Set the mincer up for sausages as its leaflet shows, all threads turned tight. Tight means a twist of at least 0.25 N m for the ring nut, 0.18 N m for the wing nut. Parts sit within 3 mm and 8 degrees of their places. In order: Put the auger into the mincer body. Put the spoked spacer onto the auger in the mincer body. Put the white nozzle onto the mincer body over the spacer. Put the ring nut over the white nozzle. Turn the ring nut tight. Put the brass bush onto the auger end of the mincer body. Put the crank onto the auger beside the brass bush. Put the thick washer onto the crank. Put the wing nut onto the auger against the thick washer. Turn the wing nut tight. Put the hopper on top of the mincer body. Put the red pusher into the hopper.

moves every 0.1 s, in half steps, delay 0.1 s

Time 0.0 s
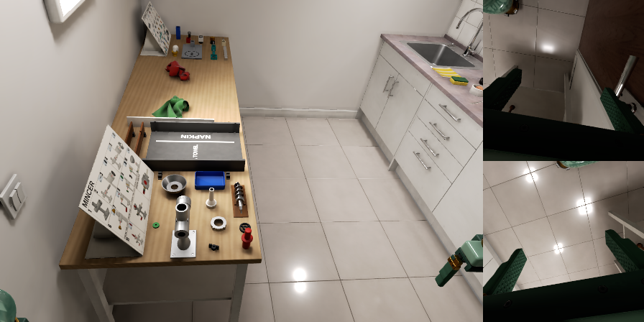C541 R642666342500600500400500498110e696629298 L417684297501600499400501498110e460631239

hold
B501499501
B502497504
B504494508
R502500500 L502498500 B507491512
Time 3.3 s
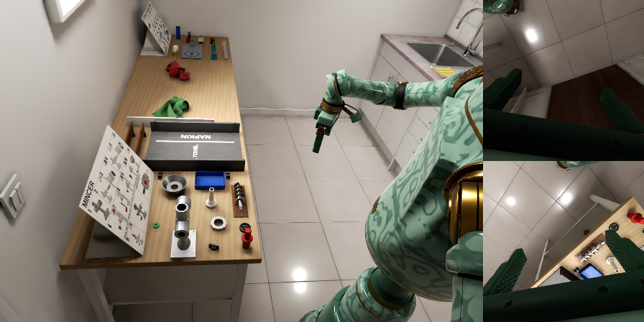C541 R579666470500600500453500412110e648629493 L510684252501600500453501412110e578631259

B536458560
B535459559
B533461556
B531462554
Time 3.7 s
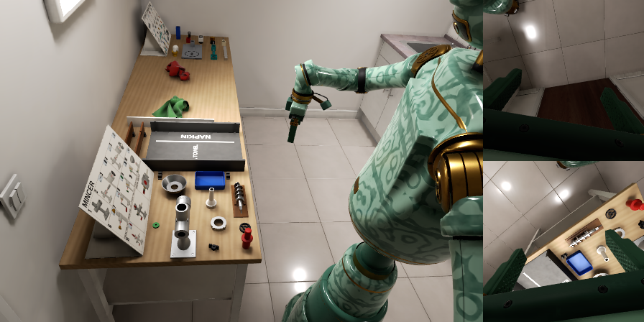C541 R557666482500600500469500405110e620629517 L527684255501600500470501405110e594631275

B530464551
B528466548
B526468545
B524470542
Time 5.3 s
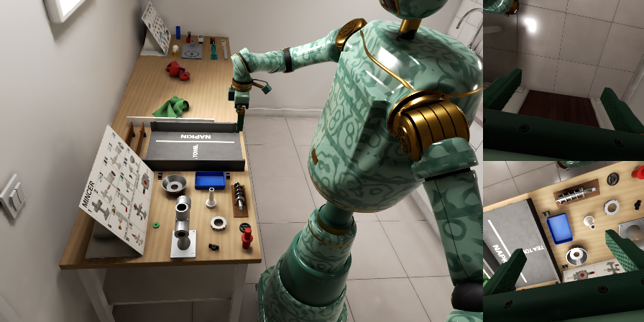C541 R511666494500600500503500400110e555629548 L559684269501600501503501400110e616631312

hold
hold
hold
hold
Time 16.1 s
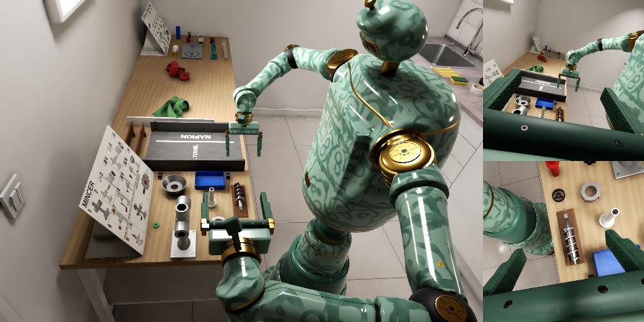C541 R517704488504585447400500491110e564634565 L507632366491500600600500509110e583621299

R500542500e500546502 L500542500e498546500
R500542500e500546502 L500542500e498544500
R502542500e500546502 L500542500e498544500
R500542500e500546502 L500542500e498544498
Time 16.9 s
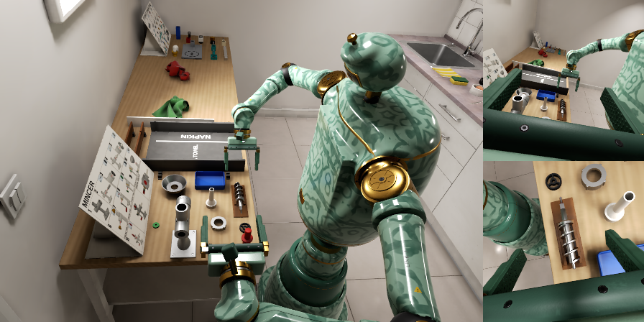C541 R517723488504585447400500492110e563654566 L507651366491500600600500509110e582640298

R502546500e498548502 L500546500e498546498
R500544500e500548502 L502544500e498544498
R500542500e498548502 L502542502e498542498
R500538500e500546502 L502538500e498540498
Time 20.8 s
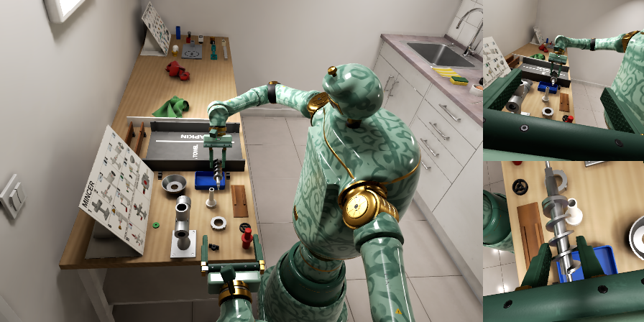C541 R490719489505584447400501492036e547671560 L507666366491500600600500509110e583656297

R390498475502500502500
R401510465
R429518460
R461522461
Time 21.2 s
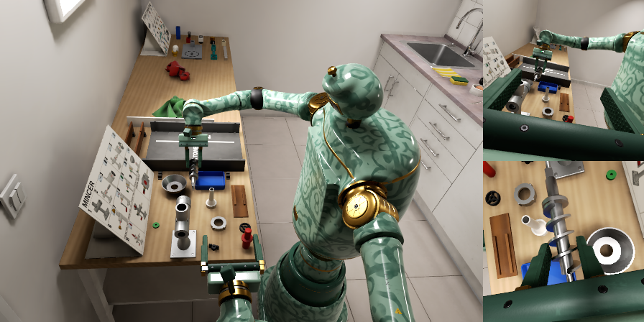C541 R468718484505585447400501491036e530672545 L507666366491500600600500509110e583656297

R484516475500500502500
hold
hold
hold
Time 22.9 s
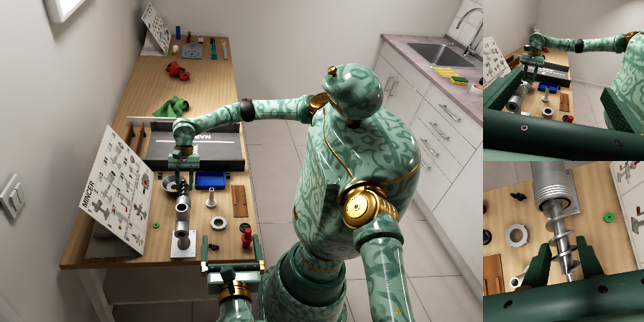C541 R465721456505584446400500491036e521676528 L507666365491500600600500509110e583656297

R500498496
hold
hold
hold
hold
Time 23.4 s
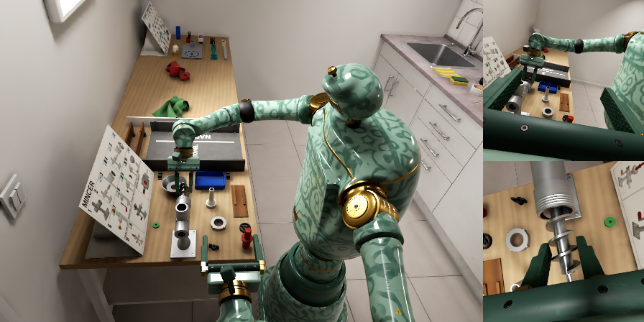C541 R465721454505584446400500491036e520676527 L507666366491500600600500509110e583656297

R502496500
hold
R502496500
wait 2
R502498500500502502500
R502498498
R503498492
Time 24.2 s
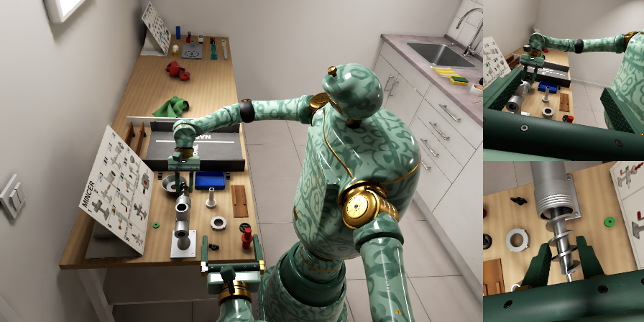C541 R465721454504584446400499492036e520676527 L507666365491500600600500509110e583656297

R503496484
R504496478
R504496476
R502498476
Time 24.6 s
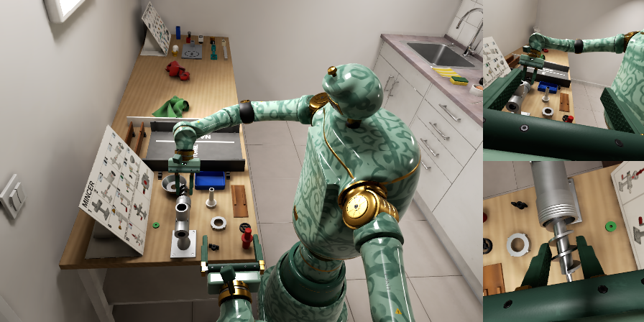C541 R466721450504584446400500492036e519676525 L507666365491500600600500509110e583656297

R502498478
R501498486
R503496492
hold
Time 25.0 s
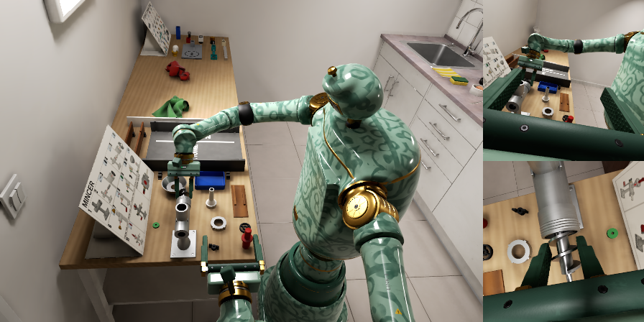C541 R466721446504584446400500492036e519677523 L507666365491500600600500509110e583656297

hold
R500498500
hold
R500498500500500500516
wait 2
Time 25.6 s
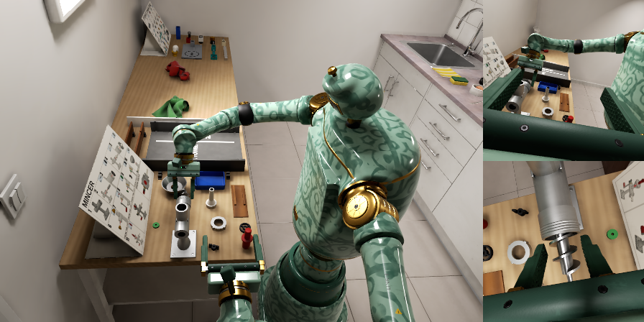C541 R466721446504584446400499492052e518676523 L507666365491500600600500509110e583656297

R502500500
R502500500498500500500
R502500504492500499500
R501500508482500498500
R501502512470500497500
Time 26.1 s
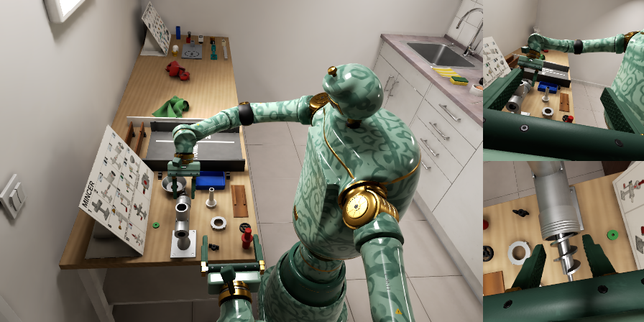C541 R466721446504582443400499492052e520678524 L507666365491500600600500509110e583656297

R501502516462500497500
R501502516458500496500
R499502516456500496500
R501502516456500496500
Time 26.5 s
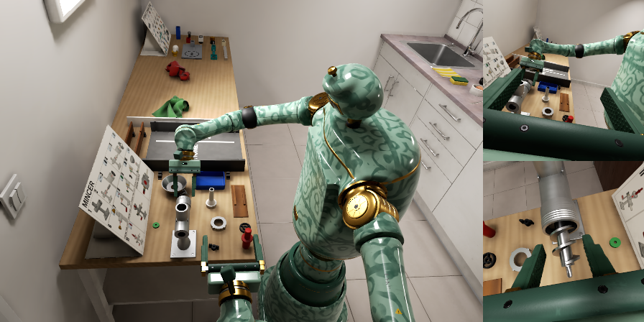C541 R466721449505567426400500492052e524684528 L507666366491500600600500509110e583656297

R501502516456500496500
R501502516456500496500
R501502514456500496500
R501500514458500496500
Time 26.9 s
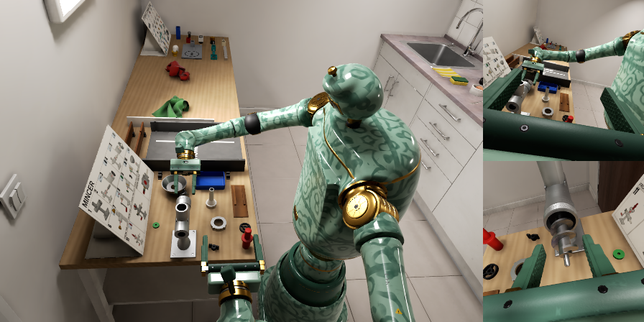C541 R465722453507540408400500492052e529692528 L507666366491500600600500509110e583656297

R501500516460500497500
R501500512466500497500
R501500508474500498500
R500500504486500499500
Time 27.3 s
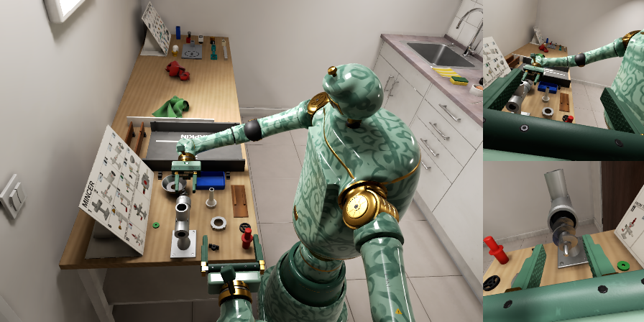C541 R465722456508512401400500492052e530696522 L507666366491500600600500509110e583656297

hold
hold
hold
R500502502
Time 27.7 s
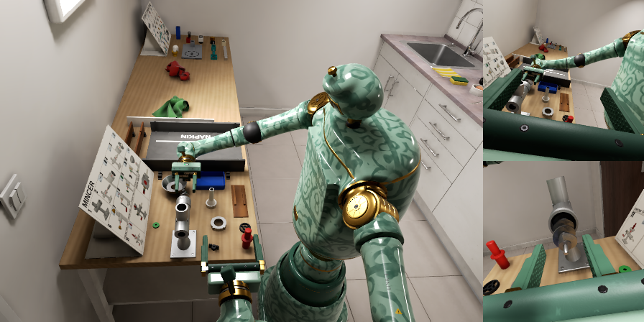C541 R465722456508506400400500492052e529697520 L507666366491500600600500509110e583656297

R498506504
hold
R500500502
hold
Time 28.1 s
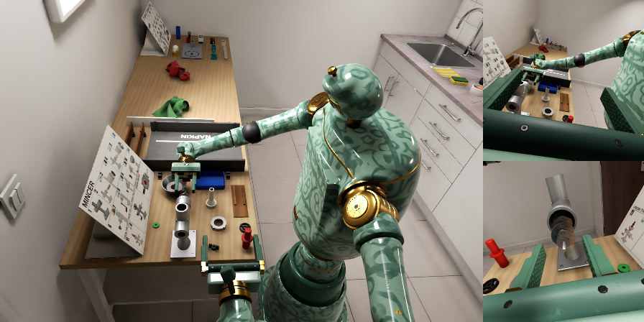C541 R465723457508506400400500492052e529696520 L507666365491500600600500509110e583656297

hold
R502500500500500500460
R502500500500500500460
R500500500500500500460
R500498500500500500487
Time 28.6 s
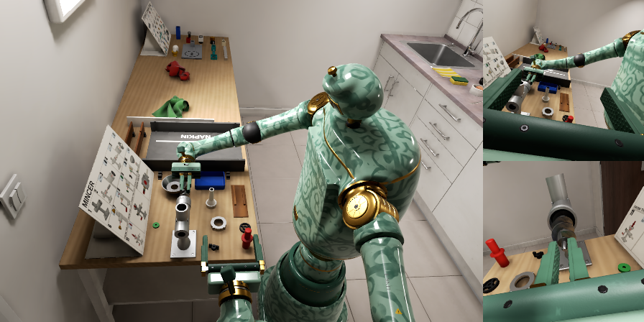C541 R465723457508506400400500492012e529696520 L507666366491500600600500509110e583656297

hold
hold
hold
R500496500498500500500
R500492500
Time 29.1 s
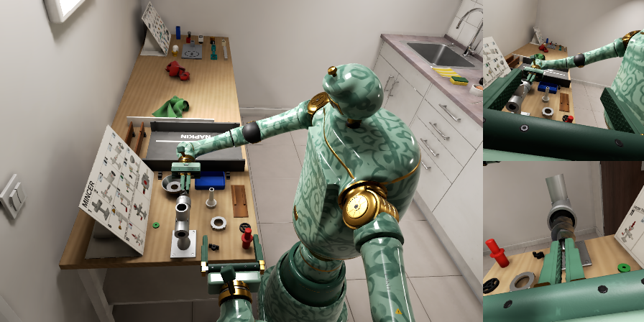C541 R465723457508506400400500492007e529696519 L507666366491500600600500509110e583656297

R500488500496500500500
R500486498
R501486490494500499500
R502488482494500499500
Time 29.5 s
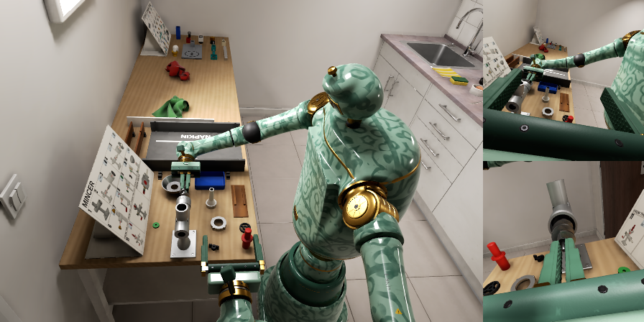C541 R464721457508504400400500492007e529696520 L507666366491500600600500509110e583656297

R504492472
R505496466496500500500
R503498464
R503498464496500500500
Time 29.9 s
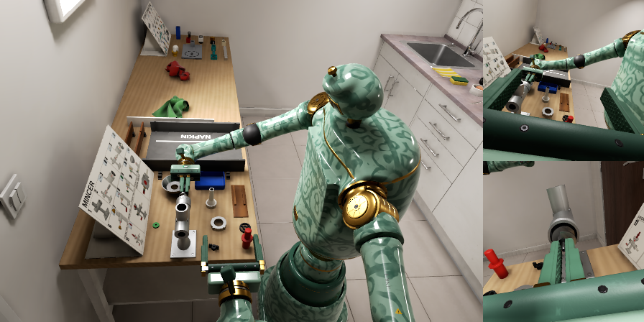C541 R465720450508501400400500492007e529698517 L507666366491500600600500509110e583656297

R503498464496500500500
R505498464
R505498466
R505498470
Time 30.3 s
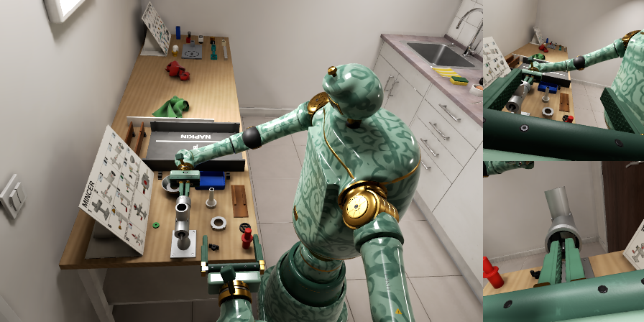C541 R466720442508499400400501492007e529699513 L507666366491500600600500509110e583656297

R502498476
R502498482498500500500
R501498490
R502498496
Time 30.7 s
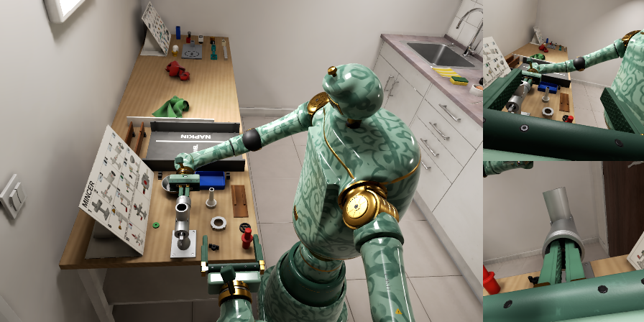C541 R466720438508499400400501492007e529700511 L507666365491500600600500509110e583656297

R502498498
hold
hold
R500498498500500500510
R500498498500500500506
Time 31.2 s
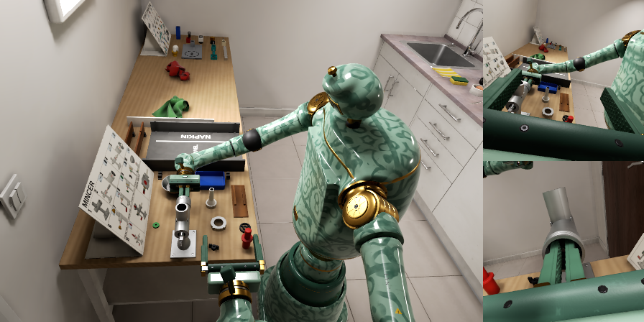C541 R466720438508499400400501492009e529700511 L507666366491500600600500509110e583656297

hold
hold
R501500510
R500500526
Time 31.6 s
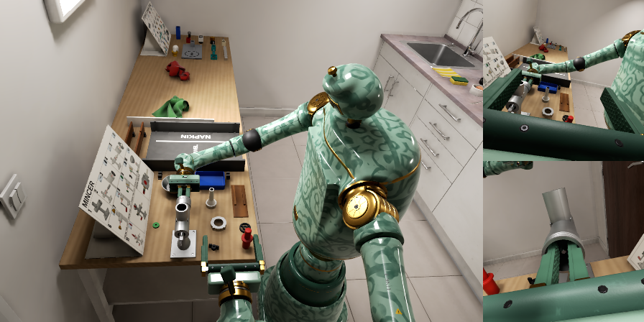C541 R466720438508499400400501492013e529700511 L507666365491500600600500509110e583656297

R498500544
R495500558
R496500548
R500498524
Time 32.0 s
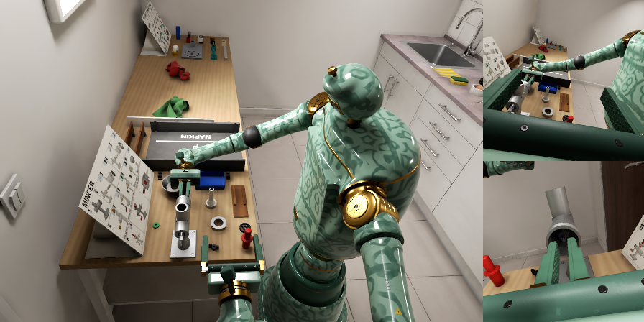C541 R465720448507499400400501493013e529699515 L507666366491500600600500509110e583656297

hold
R502500500
hold
R502488500506500501540
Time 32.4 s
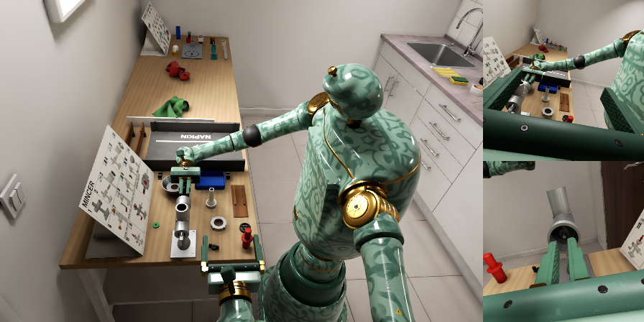C541 R465720449507499400400500493013e529698516 L507666365491500600600500509110e583656297

R508466499518500502540
R520442498532500503536e523490566
R537422495546500504500
R553420492552500504500
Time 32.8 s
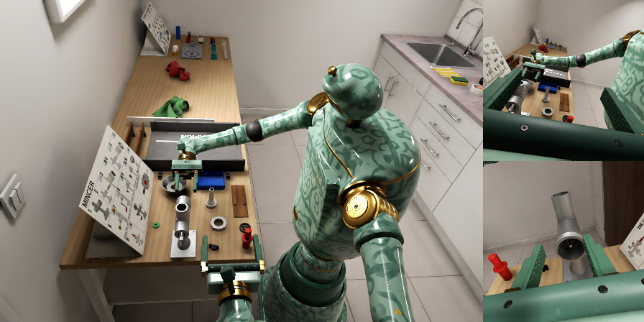C541 R468711448508516402400501493063e532697524 L507666366491500600600500509110e583656297

R569434490554500505500
R583456489556500505500
R593474488556498505500
R601494487556498505500
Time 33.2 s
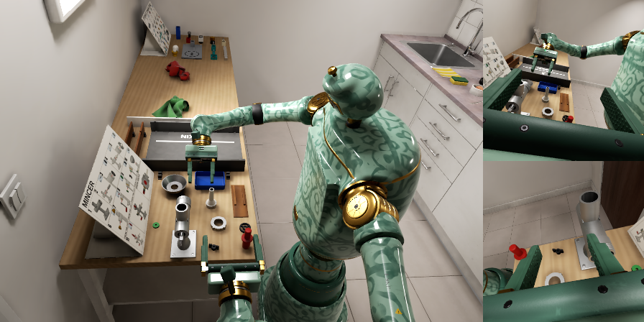C541 R486699446506557418400500493064e532683541 L507666366491500600600500509110e583656297

R606514485558498505500
R603536489558500503500
R599556490556500503500
R591576494556498505500
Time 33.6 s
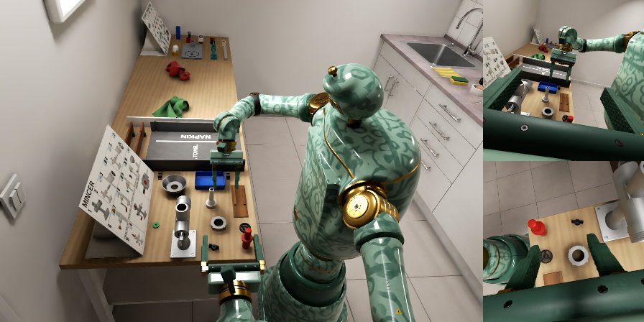C541 R505705443504583444400500493064e528675541 L507666366491500600600500509110e583656297

R579594497554498505500e458500430
R562608499552500502500e463514421
R546618502550500502500
R530608505542498504500
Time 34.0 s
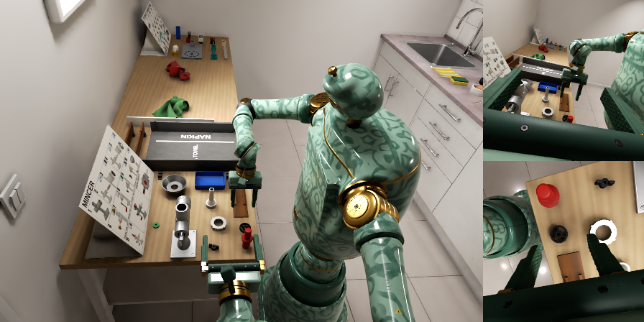C541 R520726442502598480400500493064e520675528 L507666366491500600600500509110e583656297

R518586504532498503500
R510554503520500502500
R506522502
hold
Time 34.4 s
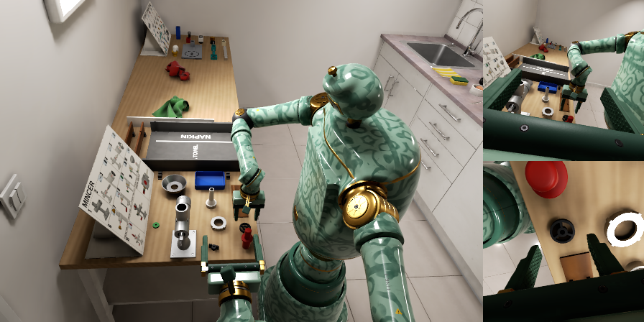C541 R524742443500600500400500492064e517679515 L507666365491500600600500509110e583656297

hold
hold
R500522498
R500544498
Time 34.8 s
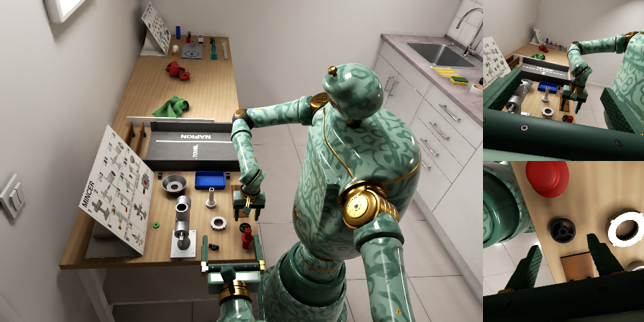C541 R524744443500600500400500492064e517680514 L507666365491500600600500509110e583656297

R502548500e502512494
R502542500
R500532500
R502522500
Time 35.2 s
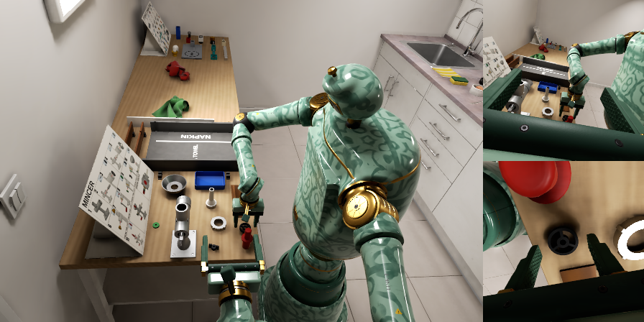C541 R524753443500600500400500492064e518683513 L507666365491500600600500509110e583656297

R502510500
hold
hold
hold
R500500500500498500460
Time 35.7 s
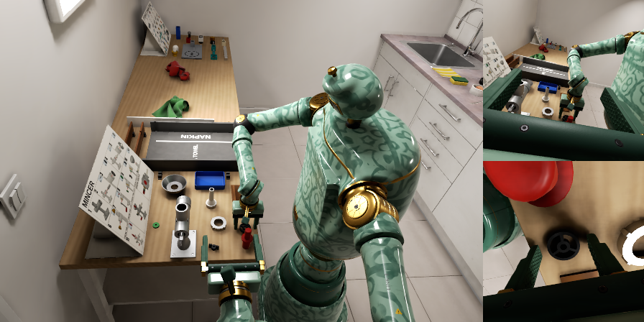C541 R524754443500600500400500492064e519684513 L507666365491500600600500509110e583656297

R500500500500498500460
R500498500500500500460
R502498500500500502490
R502498500500500502490
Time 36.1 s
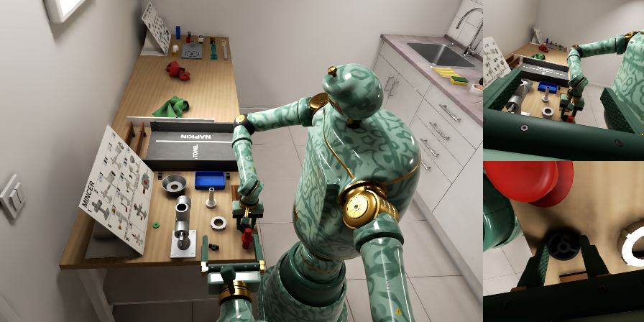C541 R524754443500600500400500492043e518684513 L507666365491500600600500509110e583656297

R500500500500500500490
hold
hold
hold
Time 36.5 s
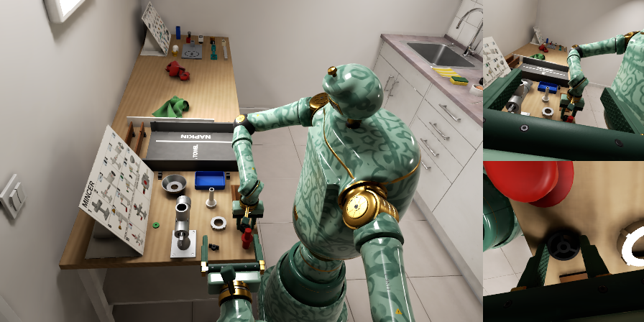C541 R524754443500600500400500492043e518684513 L507666365491500600600500509110e583656297

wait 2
R502488500
R500472500498500500500
R496446500490500499500
R492426501480500498500
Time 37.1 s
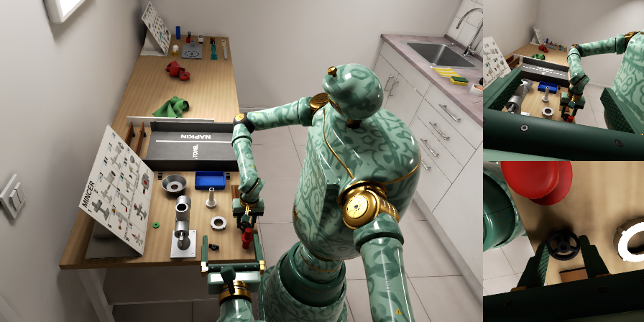C541 R524750442500600498400500492043e518682513 L507666365491500600600500509110e583656297

R478420502466500497500
R465424505454500494500
R447434512448500494500
R430440518444500495500
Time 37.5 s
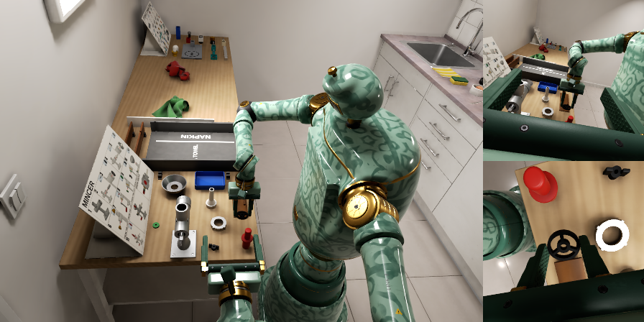C541 R518734443503596472400500492043e521678527 L507666365491500600600500509110e583656297

R418450523444500495500
R405456526444500495500
R399464526446502495500
R395470525444502495500
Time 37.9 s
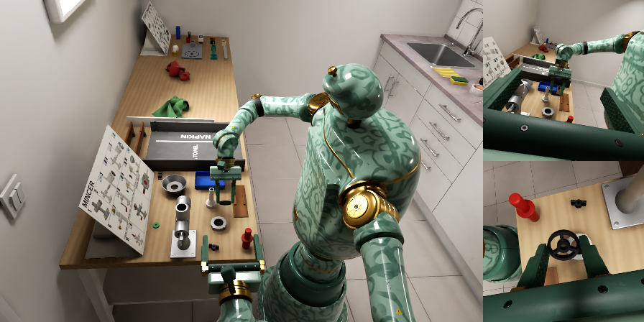C541 R500724448506578438400501491043e532679544 L507666366491500600600500509110e583656297

R398478523444502497500
R402486520444502497500
R409492510446502495500
R420498501446502495500
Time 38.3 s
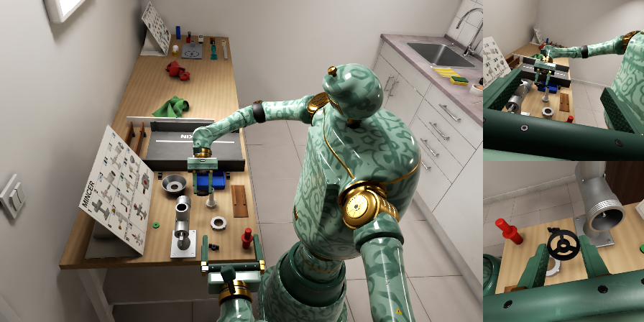C541 R479719452508547412400500491043e535685542 L507666366491500600600500509110e583656297

R437504491444502497500
R453508482446502497500
R472510478456502496500
R486510479468502497500
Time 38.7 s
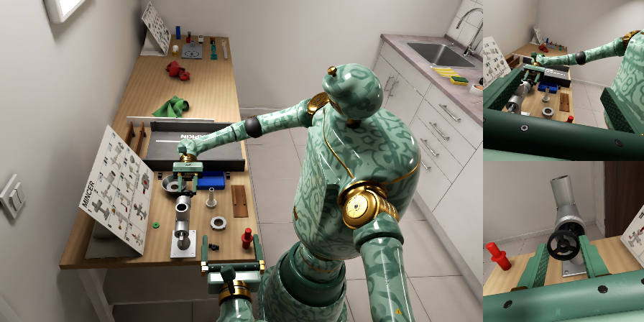C541 R466720450508508401400500492043e529695523 L507666366491500600600500509110e583656297

R495506488482502498500
R498502496
hold
hold
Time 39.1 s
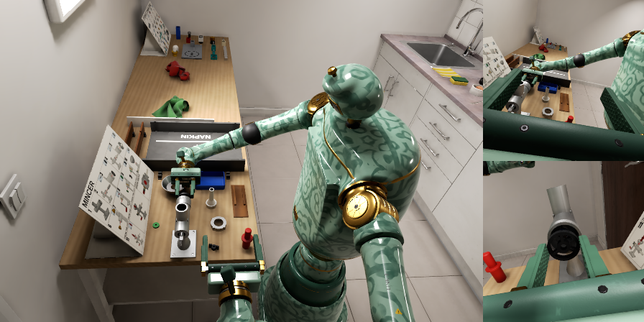C541 R466720448508500400400500492043e528697518 L507666366491500600600500509110e583656297

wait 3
R500500502
hold
R500500500
hold
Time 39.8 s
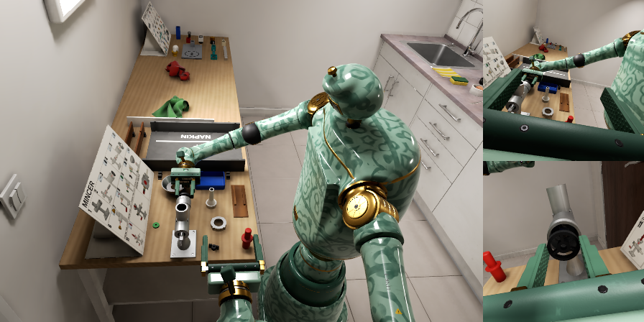C541 R465721448508500400400500492043e528696518 L507666366491500600600500509110e583656297

hold
R500498496508500501500
R499496492514500501500
R499496490514500501500
R501496490508500501500
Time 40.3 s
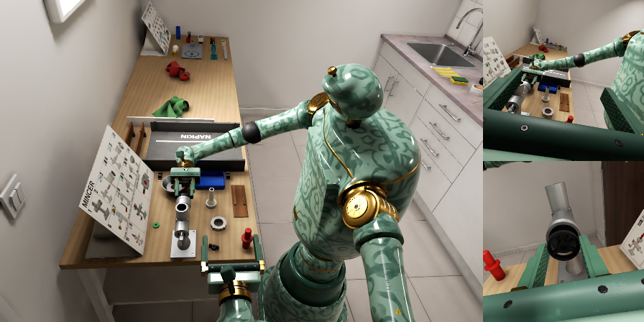C541 R465720447508506400400500492043e528695520 L507666366491500600600500509110e583656297

R501498494
hold
hold
R502498498502500500500
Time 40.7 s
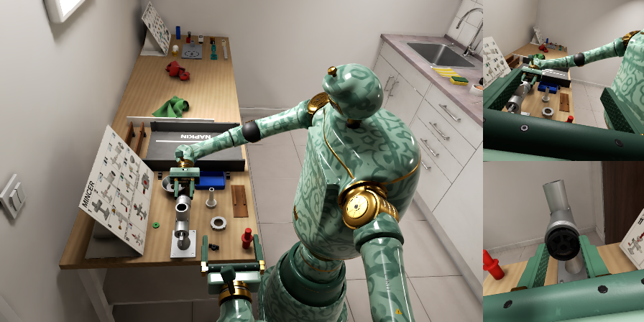C541 R465720446508509401400500492043e528695520 L507666365491500600600500509110e583656297

R502498496504500500500
R502498494
R502498496
R502498496
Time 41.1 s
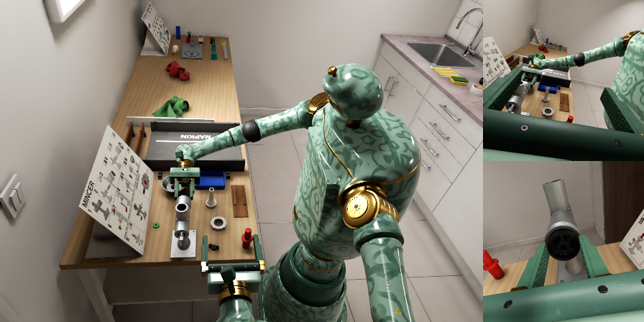C541 R465720445508510401400500492043e528695520 L507666366491500600600500509110e583656297

R502496498
R502496498
hold
R502498498
